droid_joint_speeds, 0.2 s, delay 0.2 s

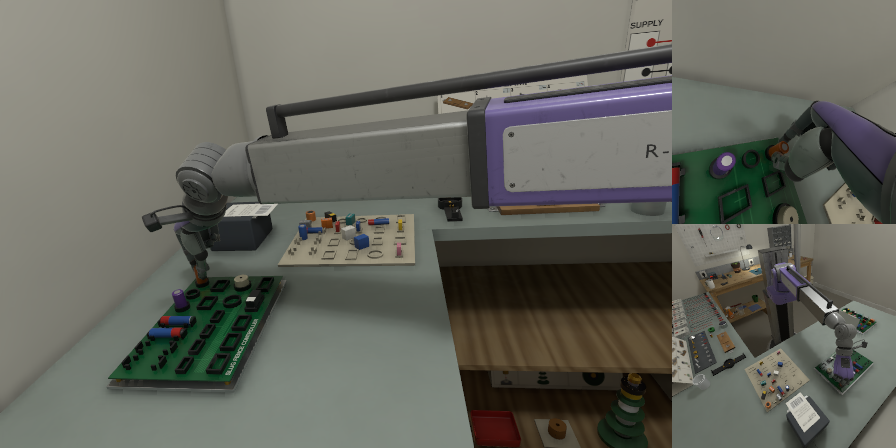R joints 1 86 236 -24 -52 39, 876 -68 50, 4 -3 -100, 85 -52 5, 0, tips 15 36 121, 16 63 122, 7 32 71, -8 28 65, -17 31 57. Torso joints 649. Base. Camera 380 432 376, 37 -85 -38, -93 -36 -10

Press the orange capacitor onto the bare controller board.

[-0.01, -0.04, 0.002, -0.02, 0.03, 0.03, 0.99, 0.005, 0.015, -0.010, 0.009, -0.020, -0.010, 0.001, 0.002, -0.007, 0.000, 0.000, 0.000, 0.000, 0.000, 0.000, 0.000, 0.000, 0.000, 0.00]
